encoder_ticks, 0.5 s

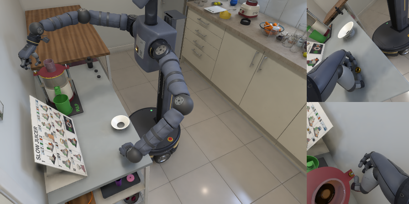R joints 100 25 -99 54 101 -53 -2, 743 -146 1027, 3 2 -100, 86 50 3, 16, tips 17 25 107, 17 69 108, 7 43 71, -10 41 61, -22 40 56. L joints 55 77 -91 73 136 -66 -117, 383 473 736, 0 -3 -100, 0 100 -3, 16, tips 17 -25 106, 17 -69 108, 6 -43 74, -10 -40 66, -22 -39 60. Torso joints 657. Base. Camera 559 1033 1718, -34 -63 -69, -90 44 4
3183,2332,925,2663,3201,1449,2023,16,17,25,107,17,69,108,7,43,71,-10,41,61,-22,40,56,2678,2923,1017,2877,3596,1292,719,16,17,-25,106,17,-69,108,6,-43,74,-10,-40,66,-22,-39,60,657,0,0,2048

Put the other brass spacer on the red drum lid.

3199,2325,914,2652,3220,1442,2016,16,17,25,106,17,69,109,7,44,74,-10,41,65,-21,39,58,2677,2921,1016,2874,3597,1292,717,16,17,-25,106,17,-69,107,6,-43,74,-10,-40,66,-21,-38,59,657,0,0,2048
